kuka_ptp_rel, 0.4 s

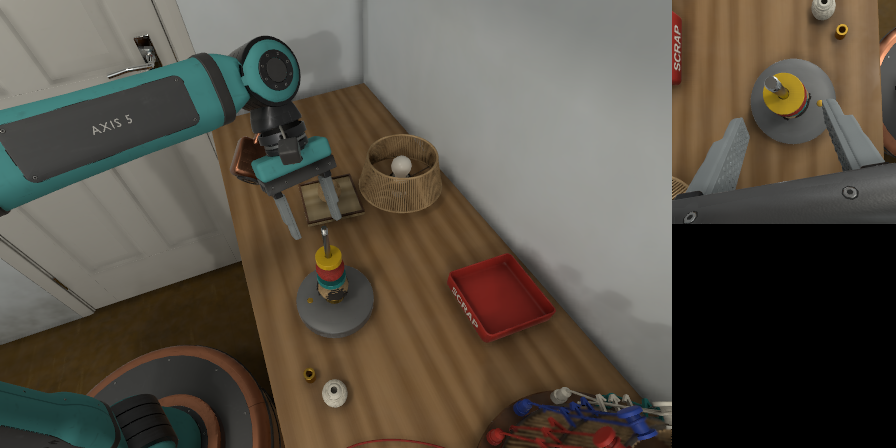R joints -36 -11 107 -27 90 -76, 496 190 1019, 19 -43 -88, -92 -39 -1, 62. Camera 518 -183 1441, 2 65 -76, 99 -12 -7

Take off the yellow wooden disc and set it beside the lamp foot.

PTP_REL {A1 2.76, A2 -0.20, A3 4.15, A4 -0.37, A5 -4.76, A6 -0.62}
